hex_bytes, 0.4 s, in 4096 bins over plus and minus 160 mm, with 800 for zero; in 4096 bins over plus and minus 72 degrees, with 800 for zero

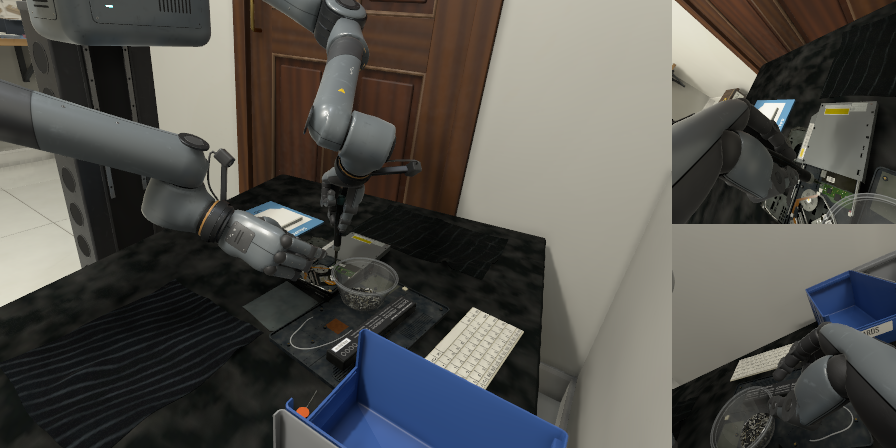R -17 323 556, 72 50 48, 55 -1 -83, 8, tips 16 29 123, 25 64 125, 6 44 75, -13 40 67. L 35 341 715, -8 100 3, 26 4 -96, 7, tips 16 -34 123, 24 -57 124, 6 -59 124, -14 -43 56. Base. Camera 960, 3 44 90, 100 -7 0

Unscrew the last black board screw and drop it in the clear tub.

800800800800800800EB18008008008008008008008008008008008007F17FD7E5800800800FFF800800800800800800800800800800800800800800800
